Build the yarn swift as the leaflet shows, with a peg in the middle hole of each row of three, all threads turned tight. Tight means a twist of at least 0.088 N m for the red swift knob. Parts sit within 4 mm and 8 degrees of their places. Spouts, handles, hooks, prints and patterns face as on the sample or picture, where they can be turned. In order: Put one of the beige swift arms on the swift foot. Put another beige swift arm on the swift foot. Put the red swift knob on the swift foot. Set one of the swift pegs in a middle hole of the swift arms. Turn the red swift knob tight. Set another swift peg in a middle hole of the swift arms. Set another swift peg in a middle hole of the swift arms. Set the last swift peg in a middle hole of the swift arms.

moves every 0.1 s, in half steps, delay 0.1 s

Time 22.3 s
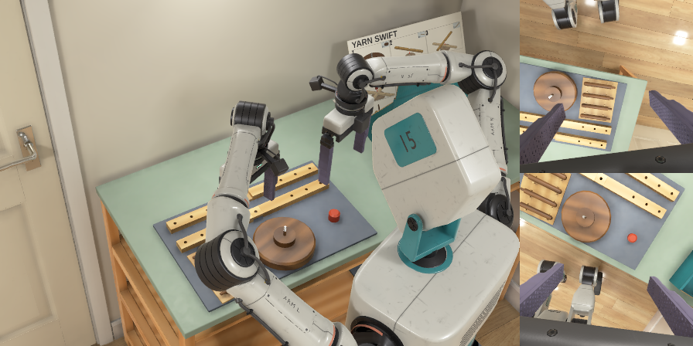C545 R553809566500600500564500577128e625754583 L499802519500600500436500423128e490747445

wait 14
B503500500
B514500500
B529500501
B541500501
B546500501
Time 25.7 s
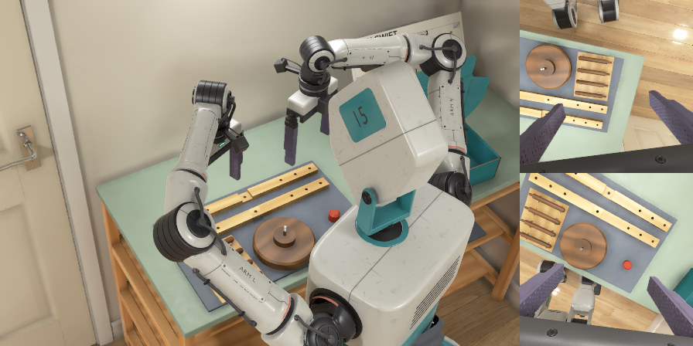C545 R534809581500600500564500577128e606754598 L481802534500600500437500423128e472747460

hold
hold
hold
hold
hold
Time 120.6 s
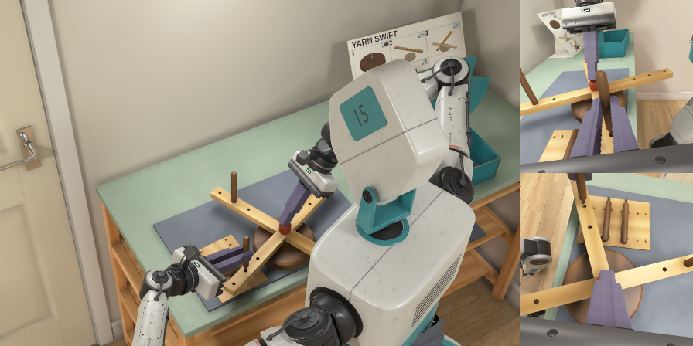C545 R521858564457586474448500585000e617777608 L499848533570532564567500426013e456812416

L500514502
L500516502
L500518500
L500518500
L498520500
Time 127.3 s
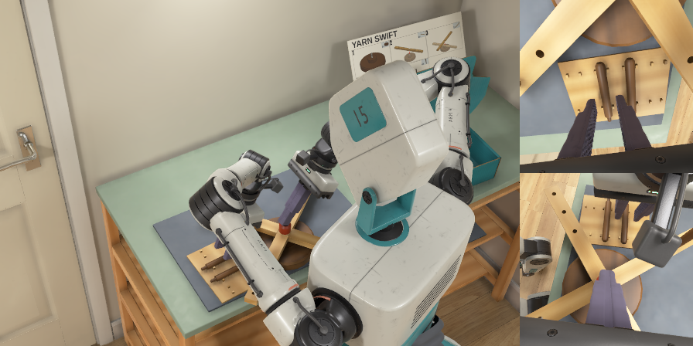C545 R521858564456586474448500585000e617778608 L485871550474595483556500417030e484771499

hold
hold
L498506502
L498514502e492518501
L500524502e486532501
L500530500500498500500e484538501
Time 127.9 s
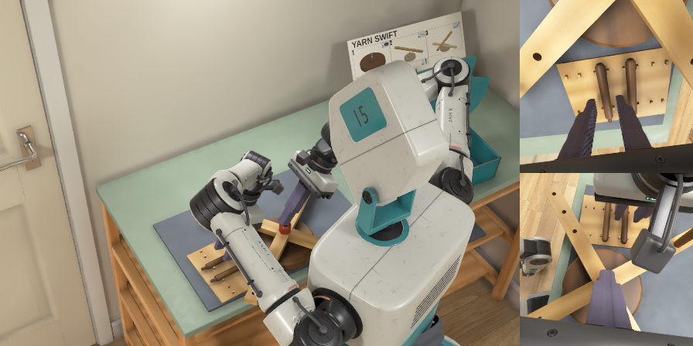C545 R521858564456586474448500585000e617778608 L485873551473595482555500417030e483774500

L500526502e488530499
L500518502e492522499
L500510500
hold
hold
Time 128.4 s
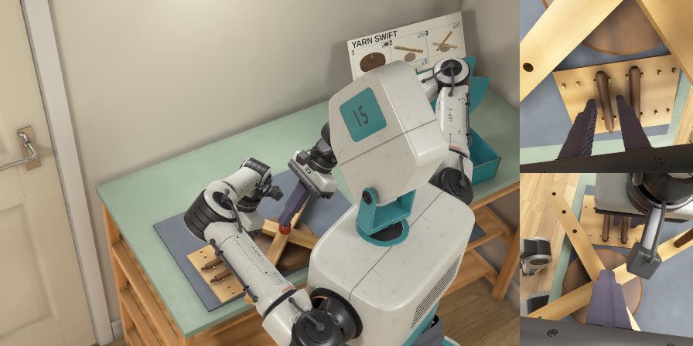C545 R521858564456586474448500585000e617778608 L485878551473595482556500417030e481781500

hold
L500500502500500500470
hold
hold
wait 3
L500496500502500498500
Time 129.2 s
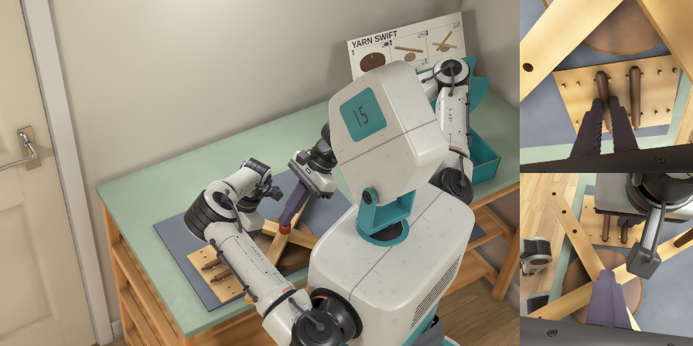C545 R521858564456586474448500585000e617778608 L485878551473595482556500417013e481781500

L500488500504500494500
L498474500509500487500
L498458500514498477500
L504452498518498473500
L515454493518498471500
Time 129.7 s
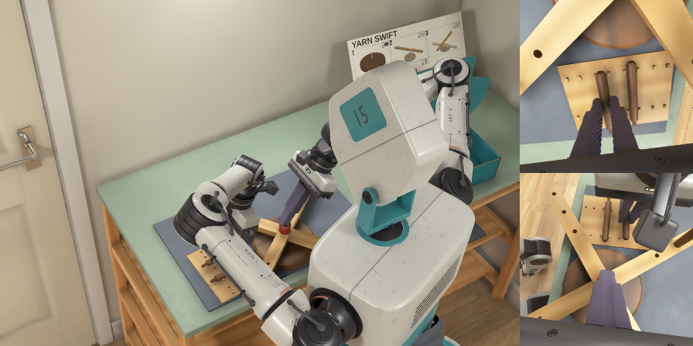C545 R521858564456586474448500585000e617778608 L484873551482598489556500417013e474777493

L523458488520498471500
L527460486520496469500
L527462484520498469500
L525462484520498469500
L525462482518498471500
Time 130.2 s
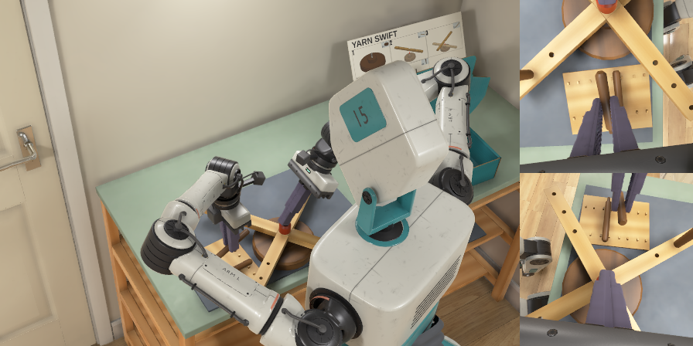C545 R521858564456586474448500585000e617778608 L490861547510599508558501419013e461774473

L525464482518498471500
L523466482520498471500
L521468482520498469500
L522474480520498469500
L520482479520498471500
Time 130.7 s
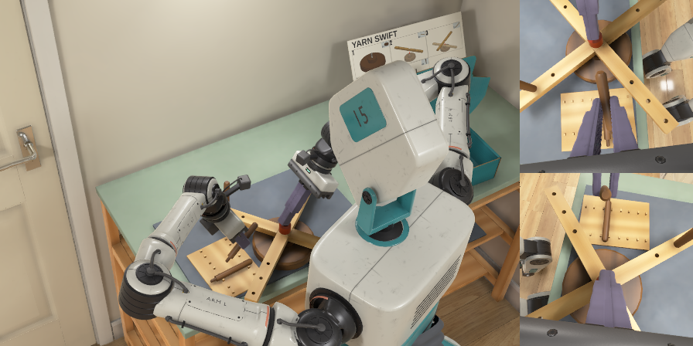C545 R521858564456586474448500585000e617778608 L497850542535589527560501420013e453780452

L520488479522498472500e491542429
L520492479522498472500e496544427
R502510500 L518496477522498472500e501548434
L518498477520498471500e503554434
L518498477522498472500e509554437
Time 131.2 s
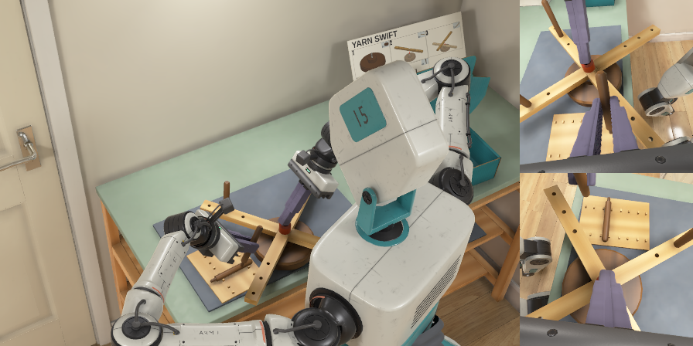C545 R521858564456586474448500585000e617778608 L503847536556569545562501422013e451792432

L516500477522500472500
L516502477520500471500
L516502477520498473500
L514502481518498479500
L507502487513498485500
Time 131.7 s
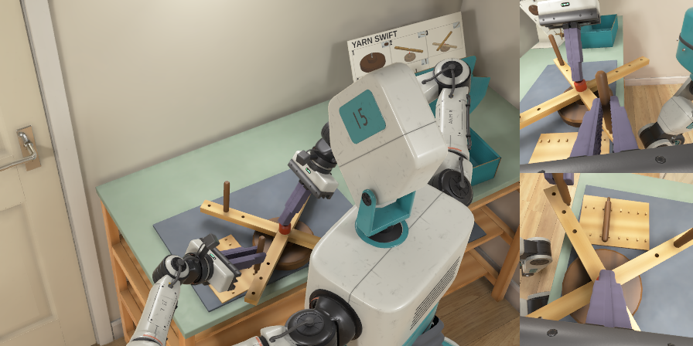C545 R521858564456586474448499585000e618779608 L507847529570542558564500423013e455806416

L504502494507500490500
L502502498502500496500
hold
hold
hold
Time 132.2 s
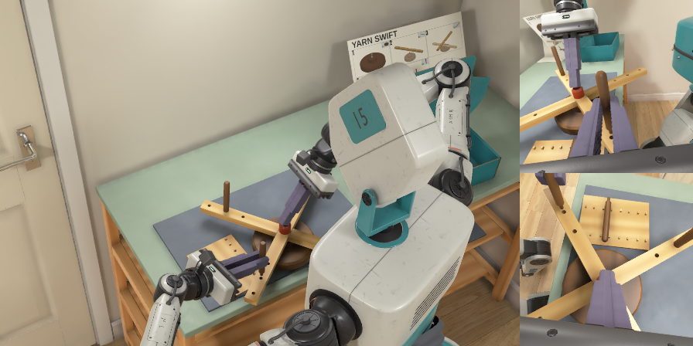C545 R521858564456586474448499586000e618779608 L509847527572533561564500424013e457810413

L498506502
L496512502
L498514500
L500514500
L500514500
L500514500
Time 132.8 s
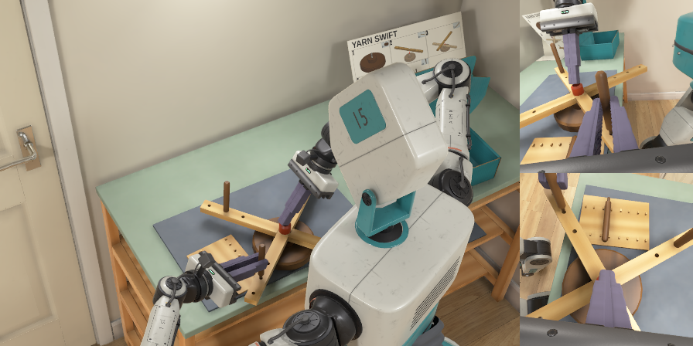C545 R521858564456586474448499586000e618779608 L508850527572533561564500423013e457811413

L498516500
L498520502
L498520500
L498520500
L498522500
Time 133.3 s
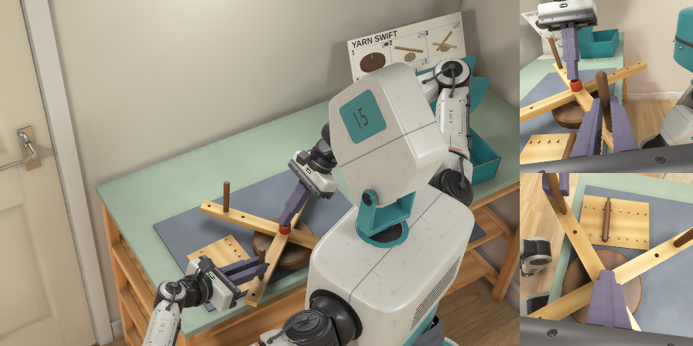C545 R521858564456586474448499586000e618779608 L508853527573532561564500423013e457813414

L500524500
L500522500
L498518500
hold
hold
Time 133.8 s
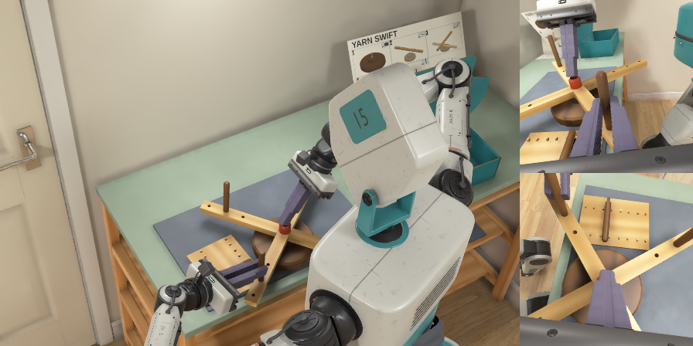C545 R521858564456586474448499586000e618779608 L508855527573531561564501423013e457815414

L500508502
L498500502
L492496505
L479494510498498502500
L462496521500494502500
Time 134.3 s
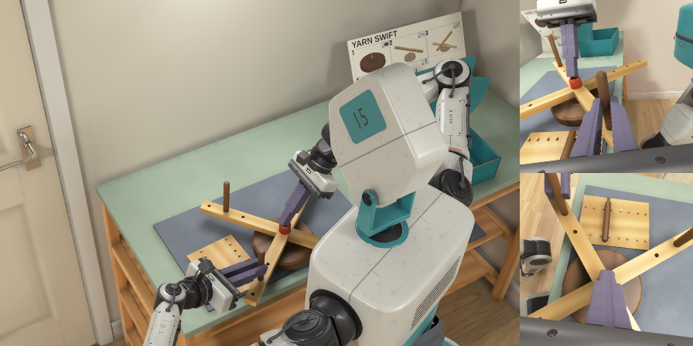C545 R521858564456586474448499586000e618779608 L508855528573532561564500423013e457814414

L450498530500492500500
L443500542500490500500
L440500551500490500500e489500537
L445500562500490500500
L451502566500490500500
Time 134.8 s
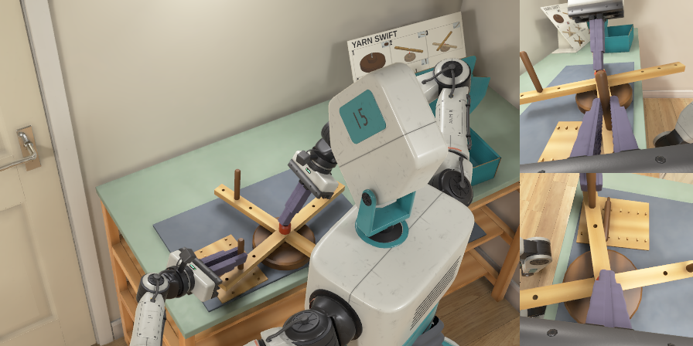C545 R521858564456586474448499586000e618778608 L494854537568533565569500428013e455814420

L458500571500488500500
L466500574500488500500
L476500576500488502500
L484502579500488502500
L492502574500490500500
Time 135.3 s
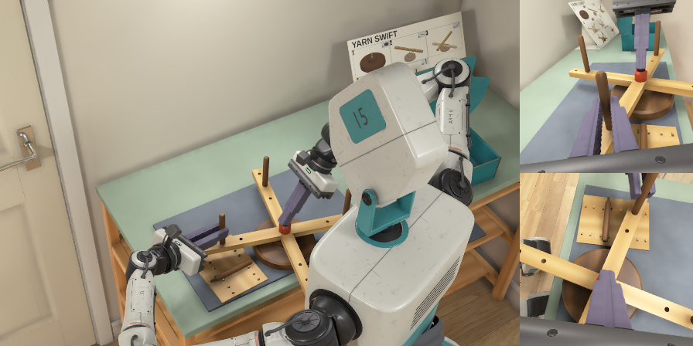C545 R521858564456586474448499586000e618778608 L484854557562533571576500434013e453816436

L499500566502492500500e500498552
L502500546502494500500e501498536
L502502528500496500500
hold
L500502504
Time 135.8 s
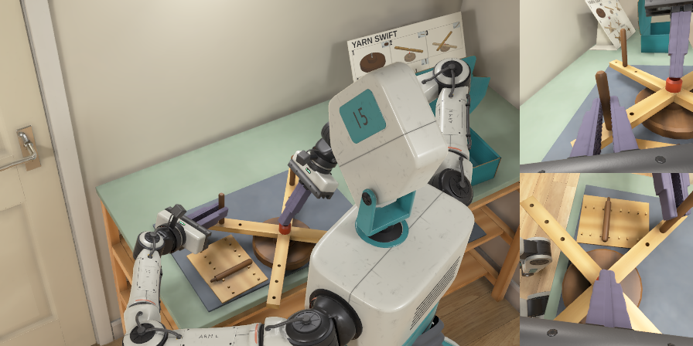C545 R521858564456586474448499585000e618778608 L484854572557533575579500439013e453817448

hold
hold
L500500500500500500517
hold
hold
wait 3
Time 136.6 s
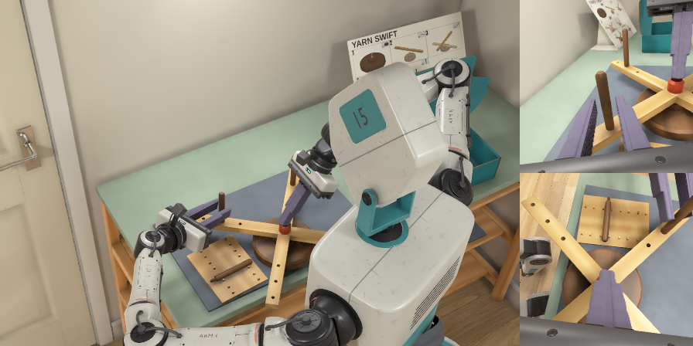C545 R521858564456586474448499585000e618778608 L484854572557533575580500439030e453817448

hold
L496502496496500504500
L493502491491502507500
L487500485485504515500
L482502477478504522500
L478500472476506524500
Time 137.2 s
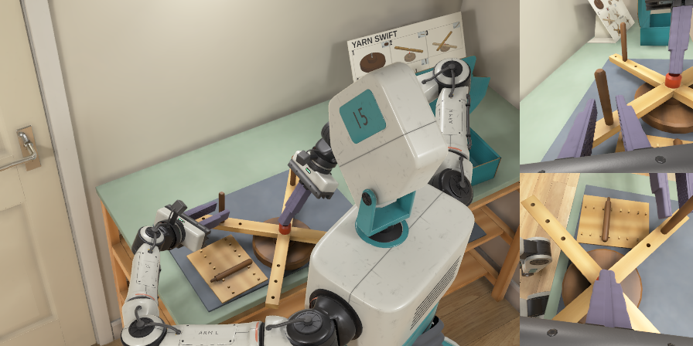C545 R521858564456586474448499586000e618778608 L482854570556541572579502438030e452811448

L478500470476506526500
L486504471476506526500
L494508473474506526500
L506516474474506526500
L516520477474506526500
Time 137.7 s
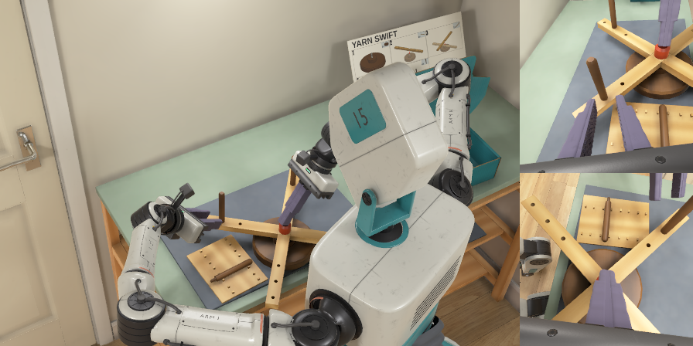C545 R521858564456586474448499586000e618778608 L478855562546568557574506433030e451793450

L518520477476506526500e515438533
L518520477476506526500e521436540
L518520475474506524500
L518518475474506524500
L518518475476506526500
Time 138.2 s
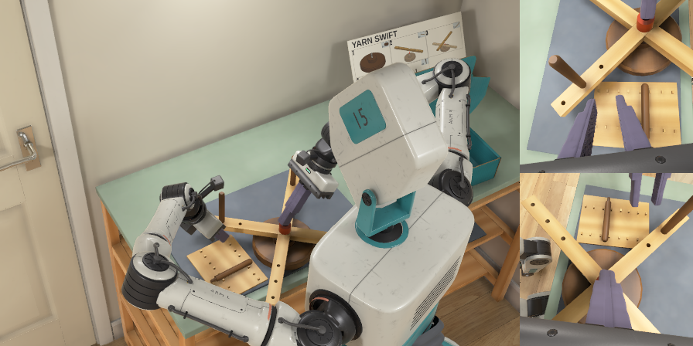C545 R521858564456586474448499586000e618779608 L483860555529589536569507428030e456777460

L518518475476508526500
L518516475474506526500
L518516475474506526500
L518514477476506526500
L516514477476506524500
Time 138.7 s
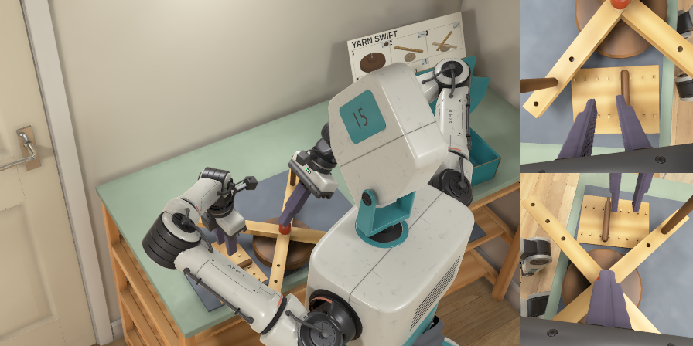C545 R521858564456586474448499586000e618779608 L488864548506599513563506422030e466766474

L514516475476506524500e555480560
L512516479476506526500e559486561
L507518485476506526500e555500560
L501522490478506522500
L498520494483504517500
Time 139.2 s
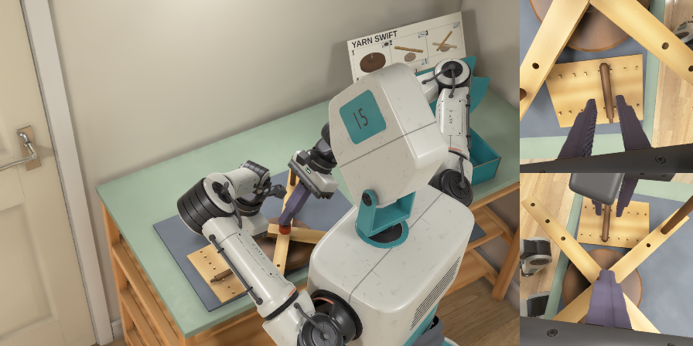C545 R521858564456586474448499586000e618779608 L491869542482598490557503418030e481762490

L496514498489502511500e516520525
L498506500
hold
hold
L500508502498500500500
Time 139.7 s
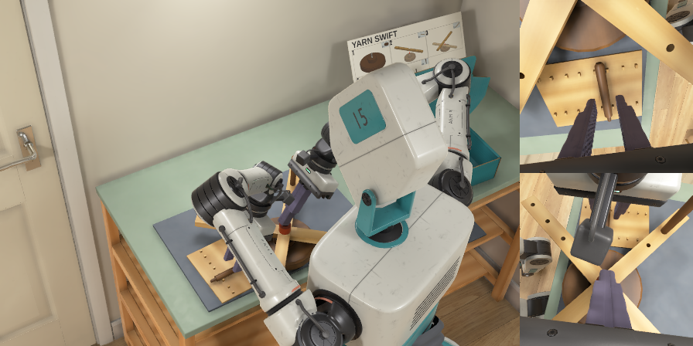C545 R521858564456586474448499586000e618779608 L491872541473595482555500417030e485765496

L500516502e490520503
L500524502e482532503
L498530502e480538502
L500526502e484534503
L498518500e488522499
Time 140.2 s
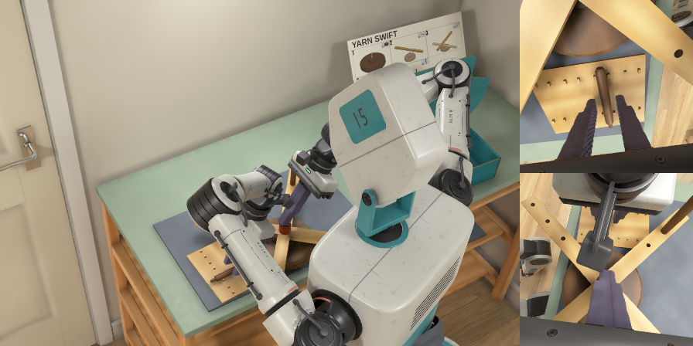C545 R521858564456586474448499586000e618779608 L491876542473594481555499417030e482771497

Le494510500
hold
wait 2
L500502502500500500470
hold
hold
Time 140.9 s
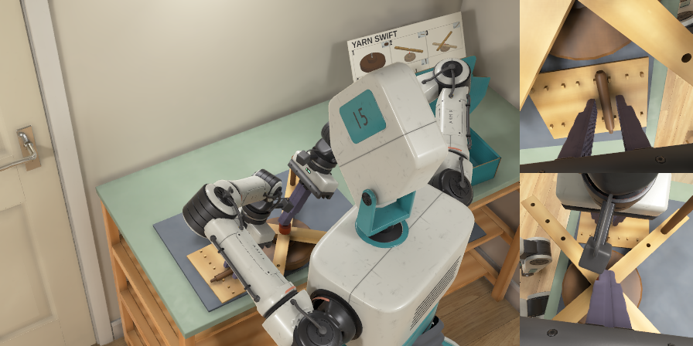C545 R521858564456586474448499586000e618778608 L490879542473594482555500417030e481774497

hold
hold
hold
L500496500502500498500
L500488500504500494500
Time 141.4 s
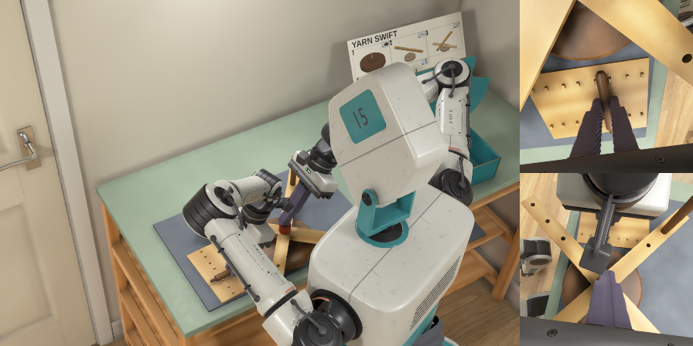C545 R521858564456586474448499586000e618778608 L490879542473595482555500417013e481774497

L500472500509500487500
L500458500514498479500
L504452498516498473500
L516454495518498471500
L525456492520498471500
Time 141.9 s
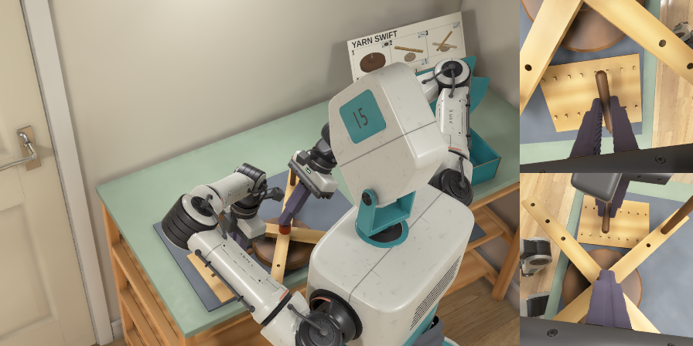C545 R521858564456586474448499586000e618779608 L492869541490599493556500417013e472770486

L529460490520498469500
L529462490518498469500
L529462490518500469500
L529464488520500471500
L527464488520498471500
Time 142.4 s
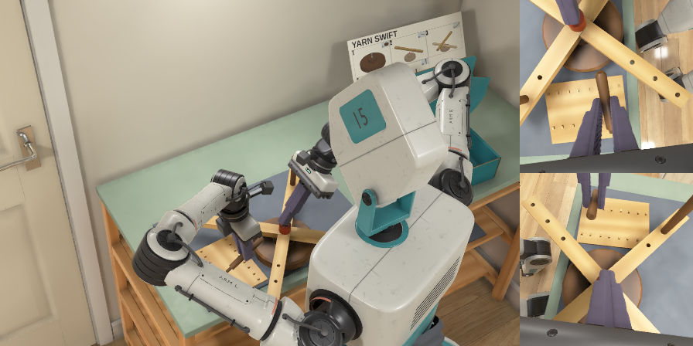C545 R521858564456586474448499585000e618779608 L499857538518598513557501418013e460770465

L525466488520498469500
L525468486518498469500
L525474486518498471500
L523482486520500471500e487538435
L521488486522500470500
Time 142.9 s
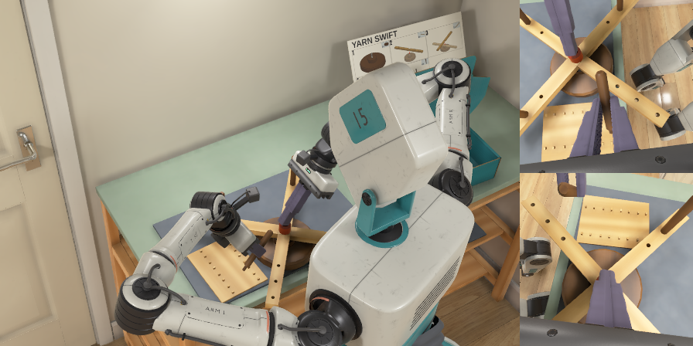C545 R521858564456586474448499586000e618779608 L507849535543585532559500419013e453778445

L521492484520498469500
L521496484520498471500
L521498484522500472500
L519498483522500472500
L517500483520498471500
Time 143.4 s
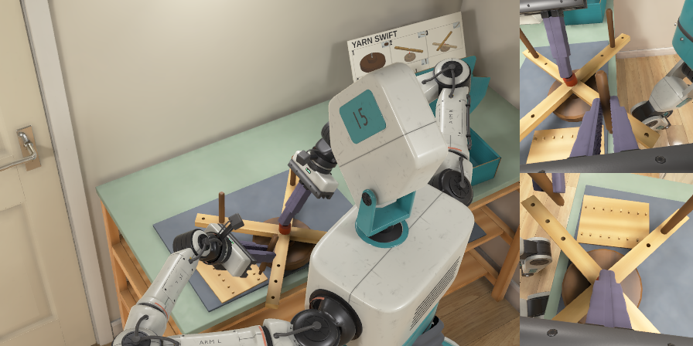C545 R521858564456586474448499586000e618779608 L512847530563562548560501420013e452793427

L519500483520498471500
L519502483520498473500
L513502487518498477500
L509502491511500483500
L504502496507500490500
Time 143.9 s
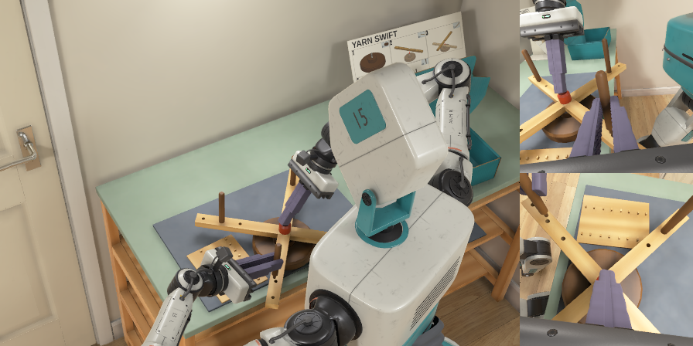C545 R521858564456586474448499586000e618779608 L517847525574536558562500421013e456807414

hold
hold
hold
L500506502
L498512504498502500500
L498514502
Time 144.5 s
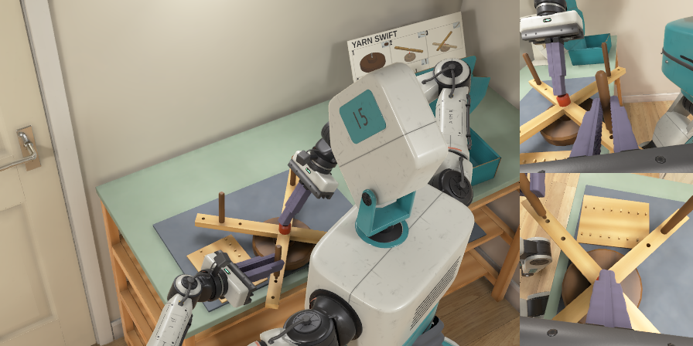C545 R521858564456586474448499586000e618779608 L517848525574533558562500421013e456810413

L500514500
L500514500
L498514502
L498516502
L500518502
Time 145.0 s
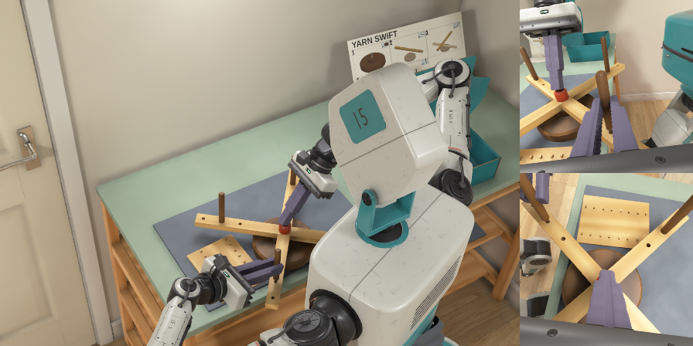C545 R521858564456586474448499586000e618779608 L517851525575533557561500421013e456811414

L500520500
L500520502
L500522502
L500524502
L500524502
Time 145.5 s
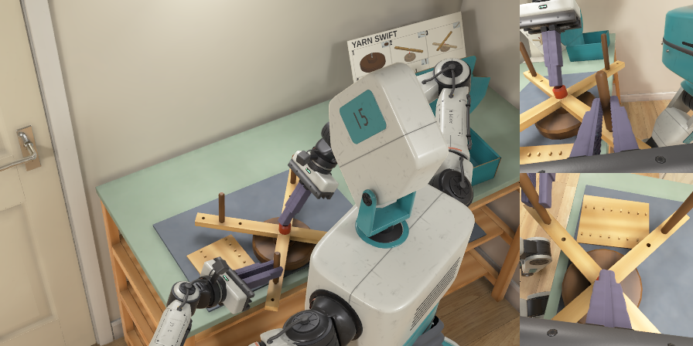C545 R521858564456586474448499586000e618778608 L517854525575532558561500421013e457813415

L500522502
L500520502
hold
hold
hold
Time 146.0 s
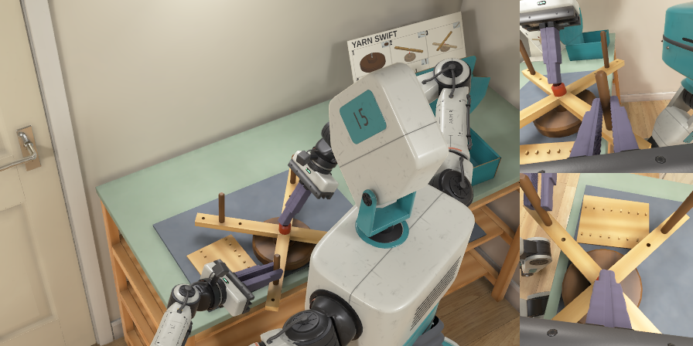C545 R521858564456586474448499585000e618779608 L517855525575531558561500421013e457814415

R502498502 L500506502
R502486502 L498498502e496486500
R500472502 L490494503498498502500
R500464502 L475494506500496502500
R500466502 L455494513502494502500
R500472502 L440498521500492500500
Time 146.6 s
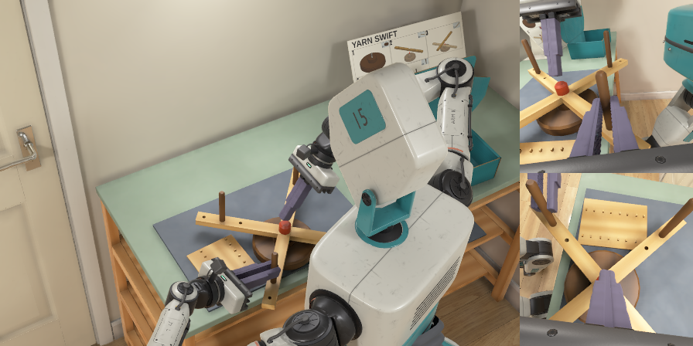C545 R521853564457586474448500586000e619777607 L515854526574533558562499421013e456812415

R500486500 L431500533500490500500
L429502541500488500500
L434500547502488500500
L448502548502490502500e492502529
L465502537500492502500e492496525
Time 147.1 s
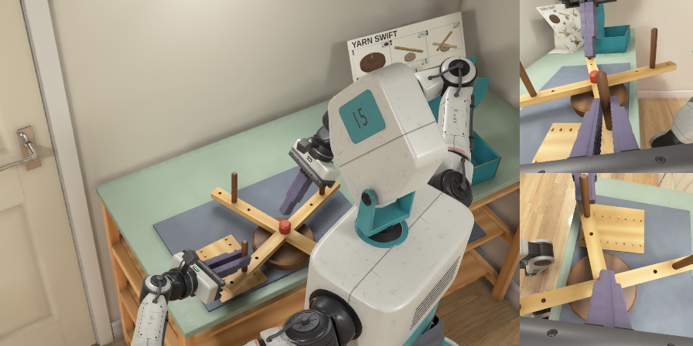C545 R521849564457587474448500586000e620776607 L497854535569532564568499427013e455814419

L478500524500494500500
R500500500 L487500517
L491500513
L493502511
L493500510
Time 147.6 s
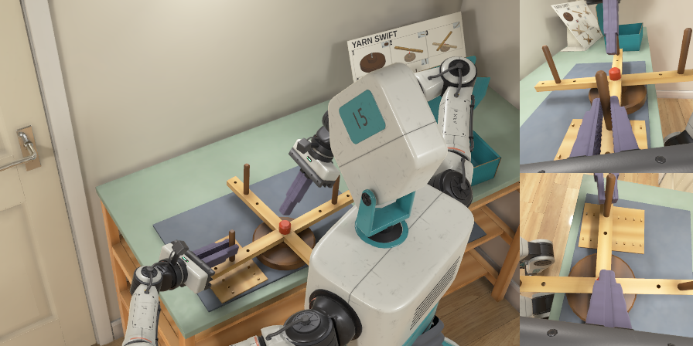C545 R521849564457587474448500586000e620777607 L491854542567533567571500429013e454813424

L500500502
L504500494
hold
hold
hold
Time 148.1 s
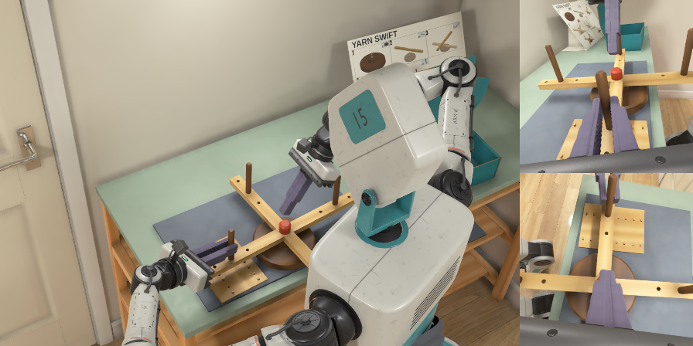C545 R521849564457586474448500586000e620777607 L490854542566533567571500430013e454814424

R502484502500500500540 L500502500500500500540
R504462502500500500540 L502502500500500500540
R506432504500500500540 L502500500500500500540
R510410507500500500540e519476487 L502500500500500500540
R511400507500500498540e517472487 L500500500500500500530
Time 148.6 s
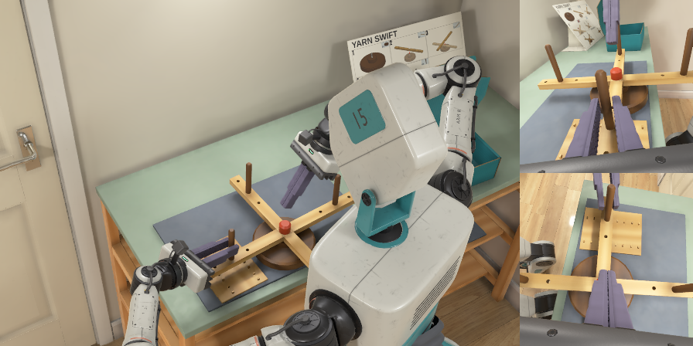C545 R522840565457586474448500586010e622775606 L491854542566533567571500430030e454814424

R510402505500500500528e511474487 L498500498
R508426503 L491498491
R506452502 L481492482
R502478502 L466480467
L455466456
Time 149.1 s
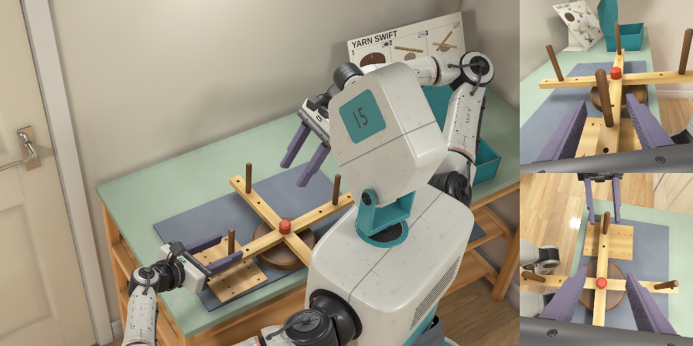C545 R525818566457586474448500586060e626769603 L489853540566533567571500430060e454813423

L455452454
L463446461
R500500500 L476456474
L485472485
L492486493
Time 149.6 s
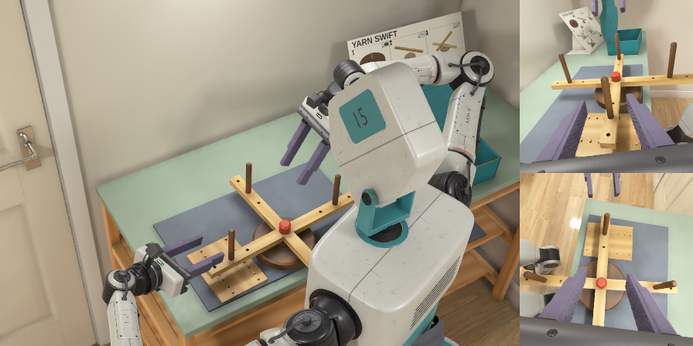C545 R525817566457586474448500586060e626769603 L478842530566533568571500430060e456808413

hold
hold
hold
hold
hold
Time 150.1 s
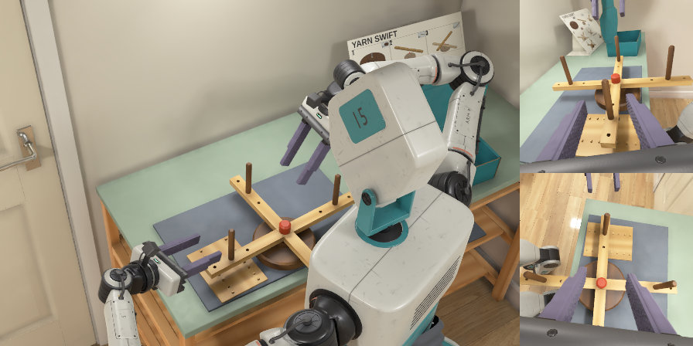C545 R525817566457586474448500586060e626769603 L477840529566533567571500430060e456807413

hold
hold
hold
hold
hold
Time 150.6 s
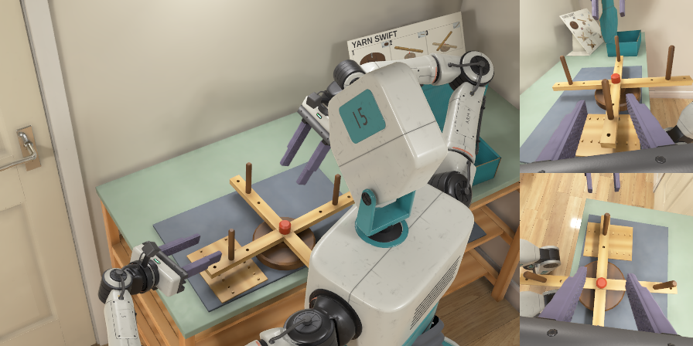C545 R525817566457586474448500586060e626769603 L477840529566533567571500430060e456807413

done
